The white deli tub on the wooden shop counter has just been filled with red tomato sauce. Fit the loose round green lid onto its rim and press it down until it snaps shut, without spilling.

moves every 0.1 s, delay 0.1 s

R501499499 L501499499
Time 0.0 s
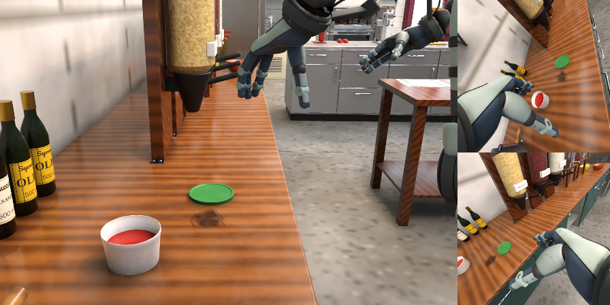C520 R584531493430555455464527589081t513490603i518589604m503590605r489590602e685508520 L518531403501600500569500428081t513510603i518411604m503411605r489410602e587486407

Lt500501500i500498500
Lt500507497i500492496m500495498r500498499
Lt500514493i500486492m500490494r500492496
Lt499517489i500481487m500483488r500488493
Lt500514488i500485489m500487490r500483488
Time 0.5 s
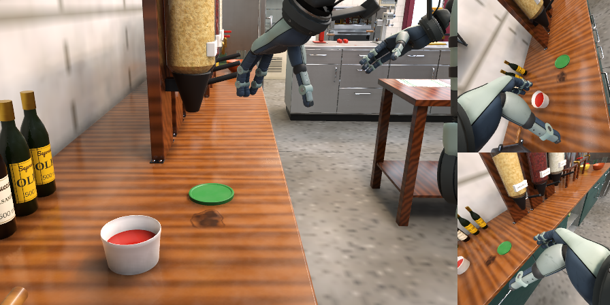C520 R584530493430555455464527589081t513490603i518589604m503590605r489590602e685508520 L518531402501600500569500427081t513520599i518403601m503404602r489405600e587486407

Lt500508492i500491491m500491493
Lm500494495r500492493
Lt500501498m500496497r500496496
Lt500501500i500500501m500499500r500501500
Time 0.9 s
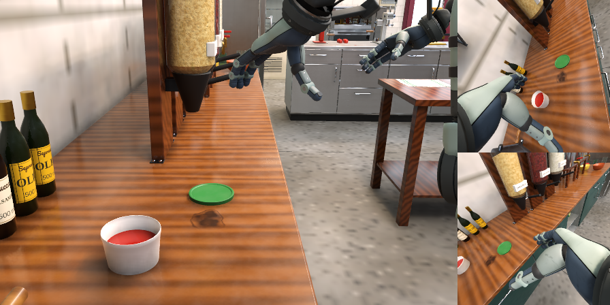C520 R584530493430555455464527589081t513490603i518589604m503590605r489590602e685508520 L518531402501600500569500427081t513530590i518391590m503391592r489390589e587486407

L499504507501500500500t500497503i500504503m500504504r500505504
L496510519502499499500t500493506i500508506m500508507r500509507e502502509
R501500500 L493517531502498498500t500490508i500510508m500511508r500510508e501503516
L491522540503497498500t500491507i500511508m500511507r500510507
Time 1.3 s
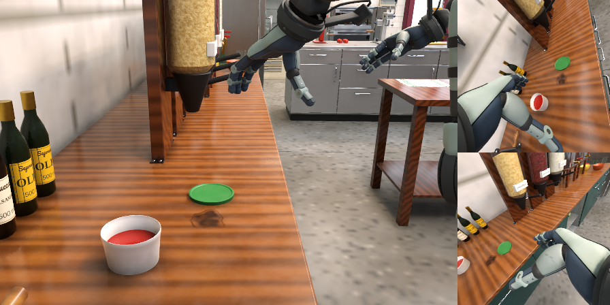C520 R584530493430555455464527589081t513490603i518589604m503590605r489590602e685508520 L516534408502600502570500428081t513527593i518396594m503395596r489396593e588486409

L491525544504497498500t500493504i500505503m500506503r500504503
L491527545505497498500t500495502i500505502m500504502r500503502
L490528544505497497500t500497502i500505502
L490529543504497497500t501489504i500513505m500507502
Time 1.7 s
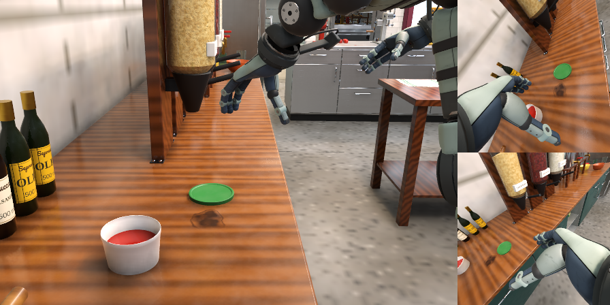C520 R585531493430555455464527589081t513490603i518589604m503590605r489590602e685508520 L512545429505600508573501431081t513518599i518404600m503404601r489403598e586489420

L491530542504497498500t500503499i500500501m500500501
L491530542504497498500t500502499
L491531541504497498500t500491502i500502500m500501500
L491532541505497498500t500500499i500498499m500499500e488514517
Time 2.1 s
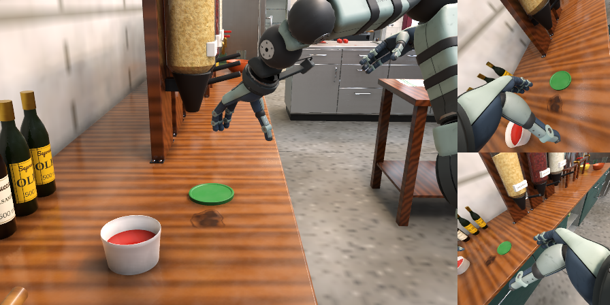C520 R585531493430555455464527589081t513490603i518589604m503590605r489590602e685508520 L507559448509599514576502435081t513516600i518406602m503405603r489404599e581495431

L491533540505497498500t500502499e487510509
L491534538504497498500e484507503
L492535537504497498500e480506500
L492536536505497498500e478511505
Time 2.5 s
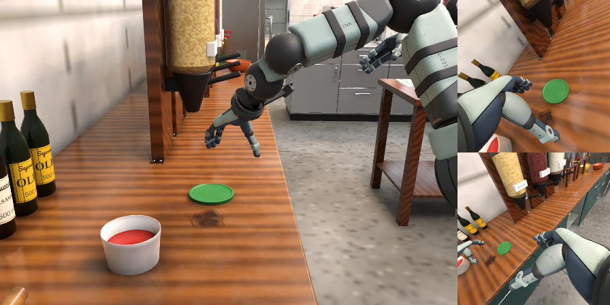C520 R585531493430555455464527589081t513490603i518589604m503590605r489590602e685508520 L503574467512597520579503439081t513516600i518405601m503405603r489404599e575499435

L492538535505496498500e478520513
L493541533504496498500e479526519
L494543530504497498500e479529519
L494544527504498498500e479531518
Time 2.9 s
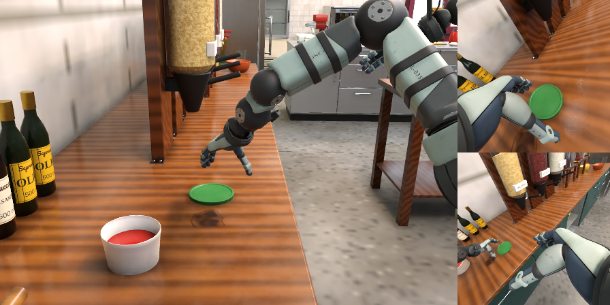C520 R585531493430555455464527589081t513490603i518589604m503590605r489590602e685508520 L499592483515595527582503443081t513516600i518405601m503405603r489404599e566507440

L496538519503498498500
L498528510
L500515504
L501505501
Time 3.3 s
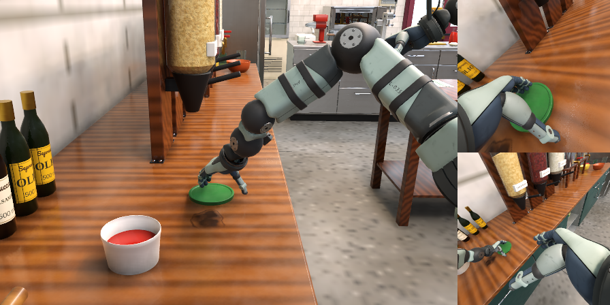C520 R584531493430555455464527589081t513490603i518589604m503590605r489590602e685508520 L497607491516594530584503445081t513516600i518405601m503405603r489404599e559518446

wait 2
Lm500500499
L500500499
hold
L500500498
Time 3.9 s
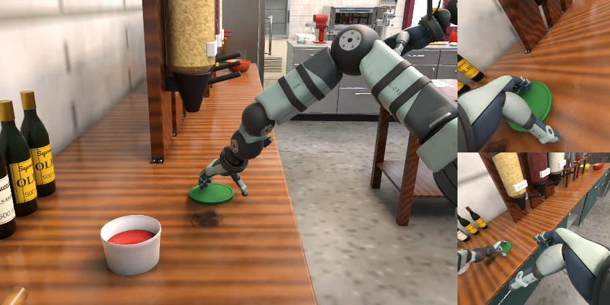C520 R585531493430555455464527589081t513490603i518589604m503590605r489590602e685508520 L497607491516594530584504445081t513516600i518405601m503405602r490404599e558519447

Lr500501501
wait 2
Li500509504m500495501r499492496
Li500519505m500487497r498482489
Li501521505m500485495r497482488
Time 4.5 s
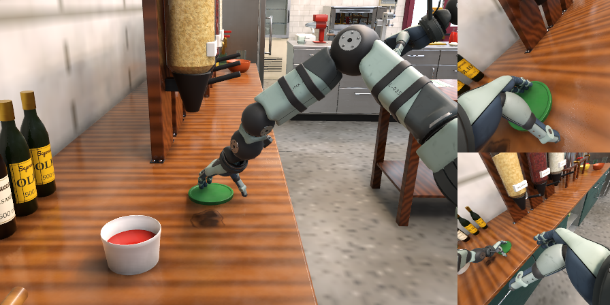C520 R585531493430555455464527589081t513490603i518589604m503590605r489590602e685508520 L497608491516594530584504445081t513516600i518410603m503401602r490399597e558519447

Li502519503m500485493r497484487
Li501521500m500489494r498491493
L501499499i501521498m500492496r499496497
Li500521497m500494497
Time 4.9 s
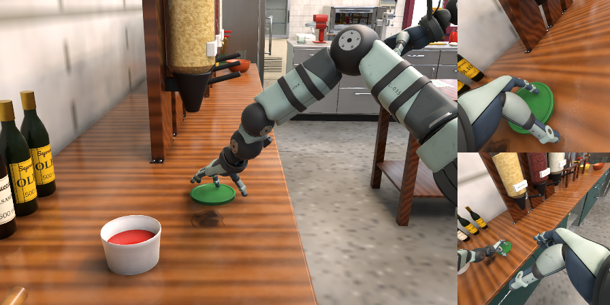C520 R585531493430555455464527589081t513490603i518589604m503590605r489590602e685508520 L497607491516594530584504445081t513516600i519436607m503383595r486379583e558519447

Li499520494m500495497
Li497518492m500495497
Li497516492r499500500
Li498510493
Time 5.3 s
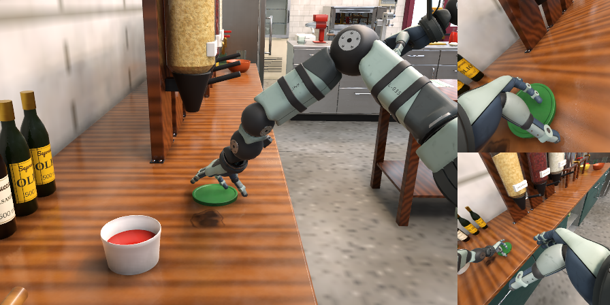C520 R585531493430555455464527589081t513490603i518589604m503590605r489590602e685508520 L497608491516594530584503445081t513516600i517461600m503376591r486380584e558519447

Li499506494
Li500503495
Li500502495
L501499499i500502495
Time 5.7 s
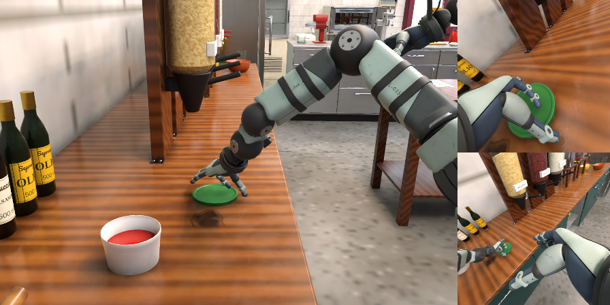C520 R585531493430555455464527589081t513490603i518589604m503590605r489590602e685508520 L497608491516594530584503445081t513516600i516470592m503375590r485380584e558519447

L501498499i500502495
hold
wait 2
L501499498
L502498496
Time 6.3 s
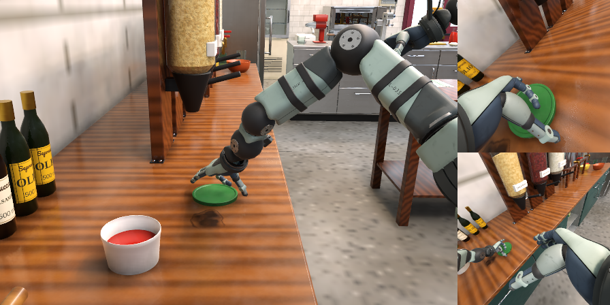C520 R585531493430555455464527589081t513490603i518589604m503590605r489590602e685508520 L497607491516594530584503445080t513516600i517472586m503375590r485380584e558519447

L502498495
L502500494
L501502495
L499503497
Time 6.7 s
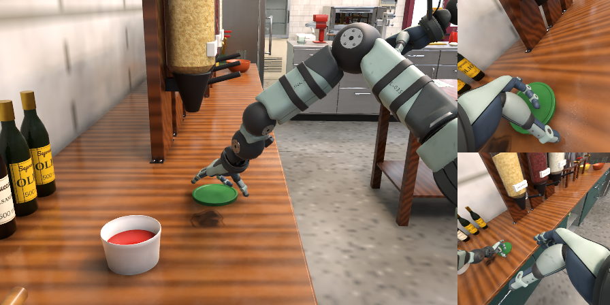C520 R585531493430555455464527589081t513490603i518589604m503590605r489590602e685508520 L498607489516594530584503445080t513516600i517472586m503375590r485380584e558518446

L498504499
L499503499
L499502499
L499502500
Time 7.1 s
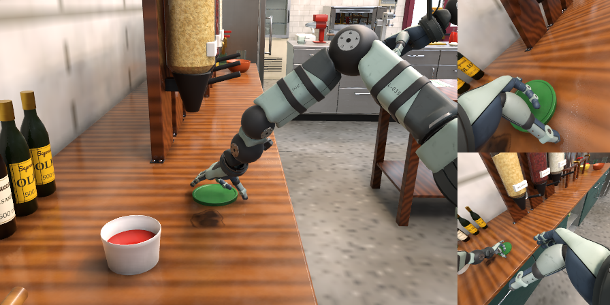C520 R585531493430555455464527589081t513490603i518589604m503590605r489590602e685508520 L497609489516594530584503445080t513516600i517472586m503375590r485380584e557519446

L499502500
L500502500
L500502500
L499502499
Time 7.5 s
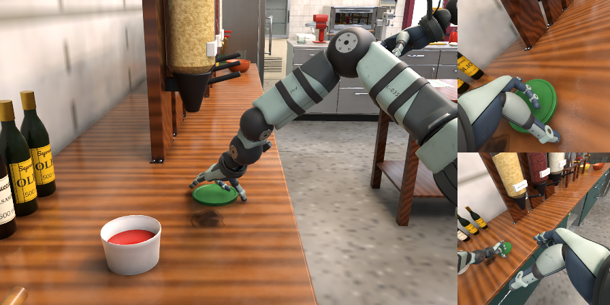C520 R585531493430555455464527589081t513490603i518589604m503590605r489590602e685508520 L497610489516594530584503445080t513516600i517472586m503375590r485380584e557520446

L499502499
L499503500
L501499499
hold
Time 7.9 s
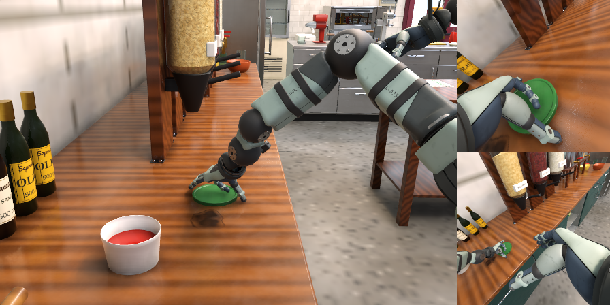C520 R585530493430555455464527589081t513490603i518589604m503590605r489590602e685508520 L496611489516594530584503445081t514518599i517472586m503375590r485380584e556521446

hold
hold
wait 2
L497500501
L493499503
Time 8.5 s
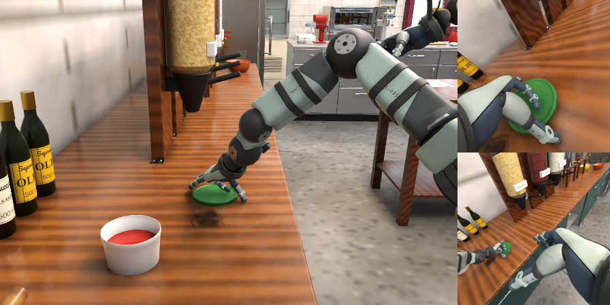C520 R585531493430555455464527589081t513490603i518589604m503590605r489590602e685508520 L496610489516594530584503445081t513517600i517472586m503375590r485380584e556521446

L492500503
L494501501
L497501500
L499502500501500501500
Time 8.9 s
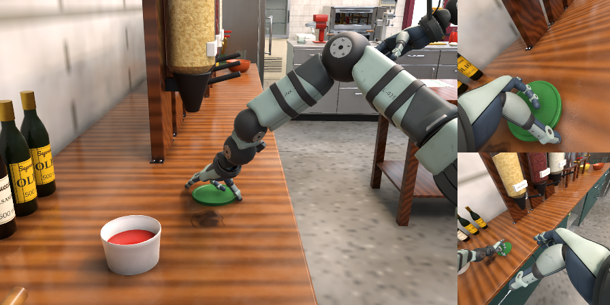C520 R585531493430555455464527589081t513490603i518589604m503590605r489590602e685508520 L493611490516594530583503445081t514518599i517472586m503375590r485380584e554522446

hold
L501502499
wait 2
Lm500507506r501506506
Lr502506506
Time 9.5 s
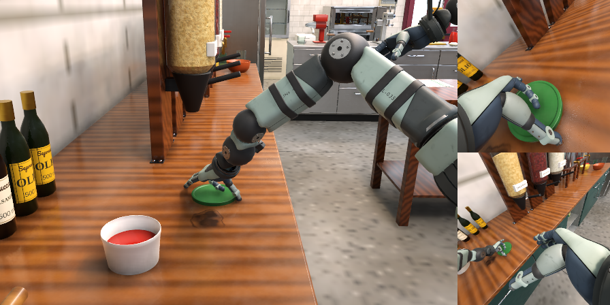C520 R585531493430555455464527589081t513490603i518589604m503590605r489590602e685508520 L493611490516594530583504445081t514519599i517472586m503375590r485380584e554523446

Lm500507506r502506506
Lm500507505r502507505
Lm500508505r501507505
Lm500508505r501507505
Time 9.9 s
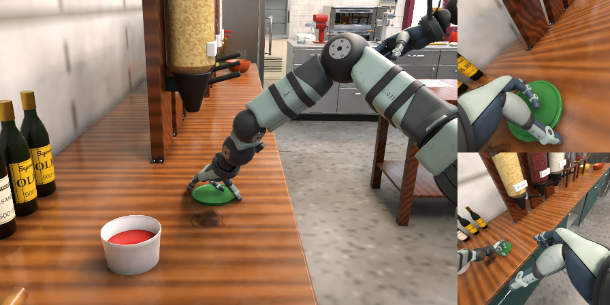C520 R585531493430555455464527589081t513490603i518589604m503590605r489590602e685508520 L493611490516594530583503445078t514519599i517472586m503384597r488388591e554523446

Lm500508504r501507505
Lm500507503r501507504
Lm500508504r501508504
Lm499508504r500508504
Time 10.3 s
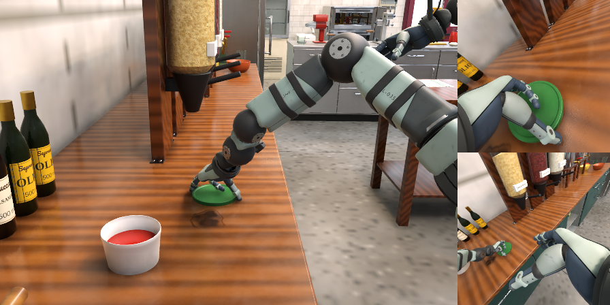C520 R585531493430555455464527589081t513490603i518589604m503590605r489590602e685508520 L493611490516594531583504445074t514519599i517472586m504392602r489394596e554523446

Lm499508503r500508504
Lm499508503
L502501499m499507503r501508504
L502492498499498499500m499506503
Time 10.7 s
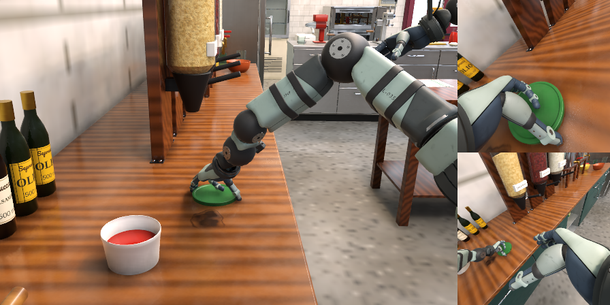C520 R585531493430555455464527589081t513490603i518589604m503590605r489590602e685508520 L493610491515594531583505445074t515520599i517472586m503394603r488397597e554523446

L501479497499495500500
L498466492500491501500
L494459485501489502500m500505502
L489464476500488502500m500506502
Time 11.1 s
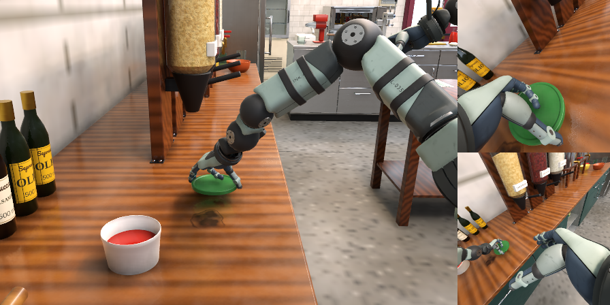C520 R585531493430555455464527589081t513490603i518589604m503590605r489590602e685508520 L492600488511594532588505454073t515520598i517472586m503396604r488398598e559517445

L484472468500487502500
L480481462500487502500
L478487459500488502500t497495502e497494491
L479491459500488502500
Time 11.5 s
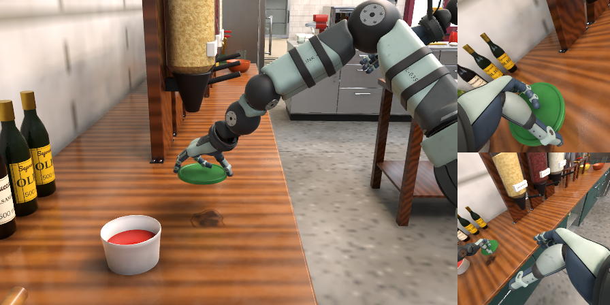C520 R585531493430555455464527589081t513490603i518589604m503590605r489590602e685508520 L484589474502594534596508472073t515521598i517472586m503397604r488399598e563508440

L479493460500488502500
L479495459500488502500
L479497458500487502500
L479498459501487502500
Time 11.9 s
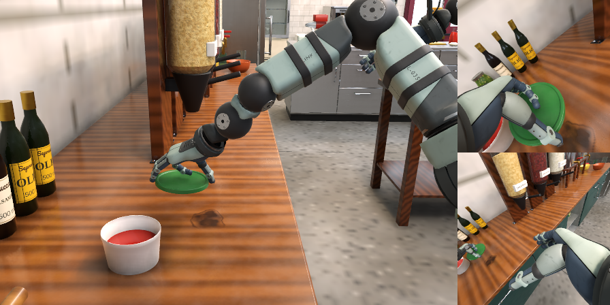C520 R585531493430555455464527589081t513490603i518589604m503590605r489590602e685508520 L474587456493594533599511490073t515520598i517472586m503397604r488399598e560506435

L479498459500488502500
L480500459500488502500
L479501459500487502500e485506493
L479503460500487502500e484508494
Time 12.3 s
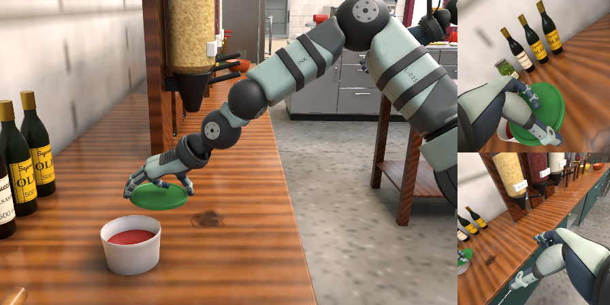C520 R585531493430555455464527589081t513490603i518589604m503590605r489590602e685508520 L464587438484593532599513510073t515520598i517472586m503397604r488399598e554506430

L480505461500488502500e483509492
L485506470500491502500e486509493
L492505482500494501500e491507497
L497502491500497501500
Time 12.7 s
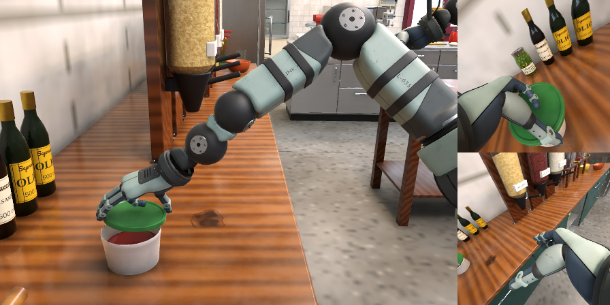C520 R584531493430555455464527589081t513490603i518589604m503590605r489590602e685508520 L456589423477593529596516525073t515520598i517472586m503397604r488399598e548510427

hold
hold
hold
hold
hold
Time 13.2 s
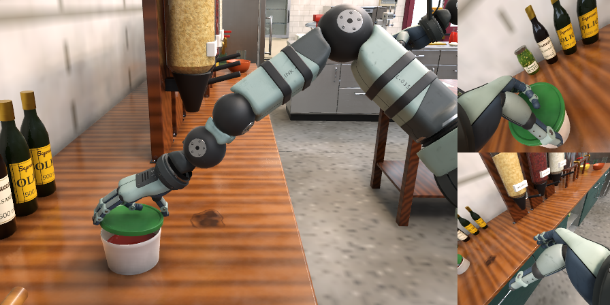C520 R584531493430555455464527589081t513490603i518589604m503590605r489590602e685508520 L455590422476593529595516527073t515520598i517472586m503397604r488399598e547510426

hold
L502499500
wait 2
L501499500
hold
L501501499
L501504496501500500500
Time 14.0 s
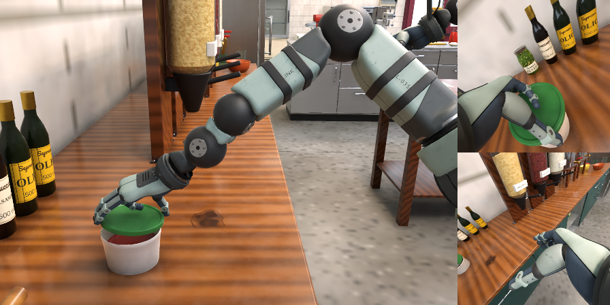C520 R584531493430555455464527589081t513490603i518589604m503590605r489590602e685508520 L455590422476593529595516527073t515520598i517472586m503397604r488399598e547510426

L501506495
L501505497
L501504499
L499503499
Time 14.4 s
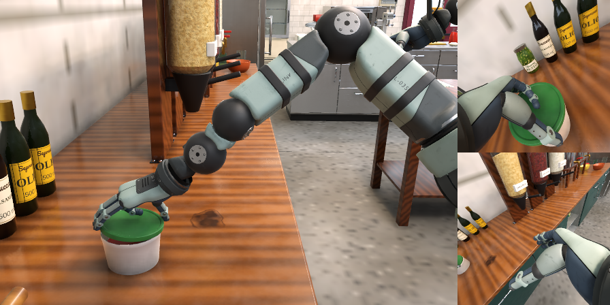C520 R584531493430555455464527589081t513490603i518589604m503590605r489590602e685508520 L455592421476593529595516527073t515520598i517472586m503397604r488399598e545511426

L497501499
L497500498500500498500
L498501498501500496500
L499502498502500495500
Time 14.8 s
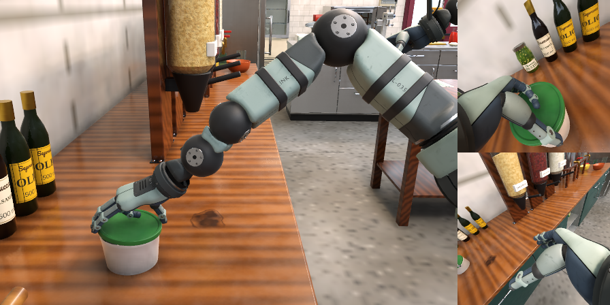C520 R585531493430555455464527589081t513490603i518589604m503590605r489590602e685508520 L454593421478593529595515527073t515521598i517472586m503397604r488399598e544512425

L500502499502500495500
L500502499501500496500
L500502499501500497500
hold
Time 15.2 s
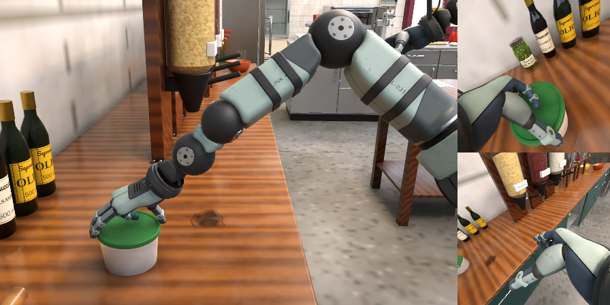C520 R584531493430555455464527589081t513490603i518589604m503590605r489590602e685508520 L454594420484594532596507527073t515521598i517472586m503397604r488399598e542512422

hold
hold
L501500501
L501500502
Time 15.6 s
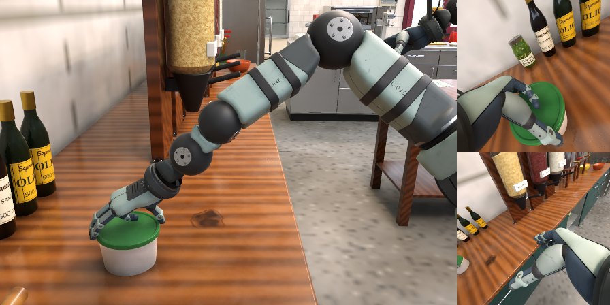C520 R584531493430555455464527589081t513490603i518589604m503590605r489590602e685508520 L453594420486594532596506527073t515521598i517472586m503397604r488399598e542513421

L501499503
L500499503499500500500
L500499502498500499500
L501500501498500499500
